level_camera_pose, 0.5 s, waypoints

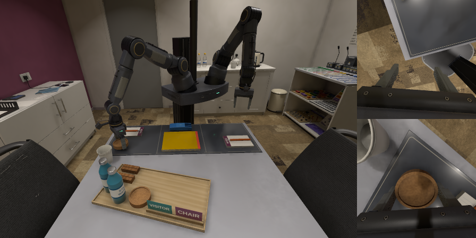R -346 552 784, 0 100 1, -64 0 77, 83. L 403 449 1018, -1 100 0, -93 -1 36, 76. Base. Camera 581, -1 46 89, 100 3 0
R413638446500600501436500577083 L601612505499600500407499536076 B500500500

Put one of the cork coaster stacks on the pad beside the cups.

R413641446500600500436500577097
